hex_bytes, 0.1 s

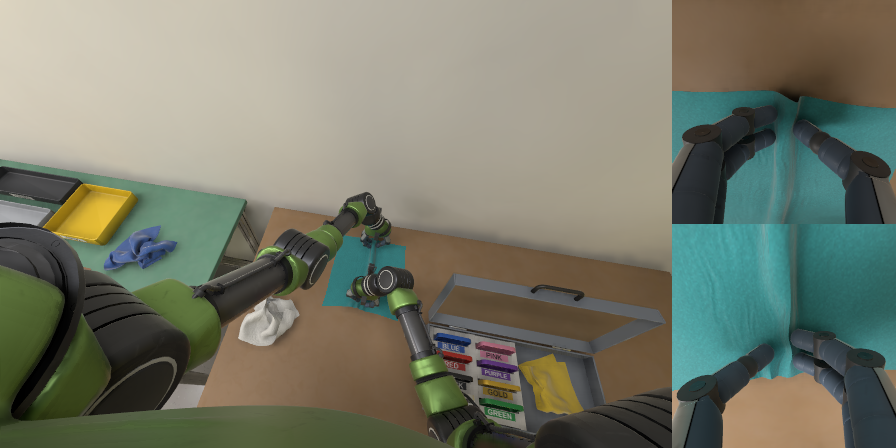R 90 918 271, 1 100 0, 98 -1 -22, 15, tips 0 -17 145, 12 15 147, -12 15 146. L 142 918 486, -1 100 0, 97 1 -22, 14, tips 0 17 145, 12 -14 146, -12 -14 147. Base. Camera 1775, 0 85 53, 100 0 0

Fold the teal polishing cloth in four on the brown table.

800800800800800800F0B8008138008007F07FF8007E7800800800800800800800F2F8007F4804800814800800812800800800800
